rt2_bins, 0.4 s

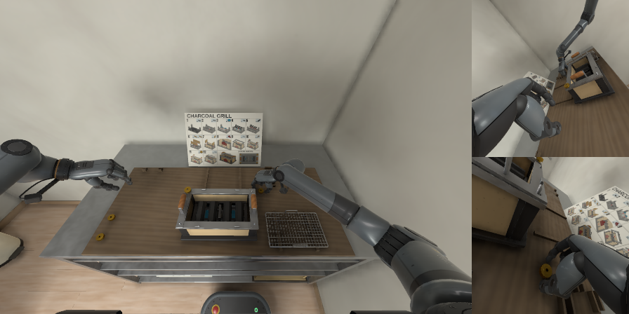R 570 -123 29, 0 1 -100, 46 89 0, 24, tips 17 19 123, 26 74 125, 6 44 75, -13 40 67. L 457 405 232, 13 -28 -95, -39 86 -31, 20, tips 17 -21 123, 26 -71 125, 6 -44 75, -13 -41 67. Base. Head 0 45. Camera 131 0 694, 71 0 -71, 0 -100 0

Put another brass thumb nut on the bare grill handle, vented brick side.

0 128 128 128 128 128 128 211 128 132 128 128 124 128 128 128 128 128 128 128 128 128 128 128 128 128 201 128 128 128 128 128 128 128 128 128 128 128 128 128 128 128 128 128
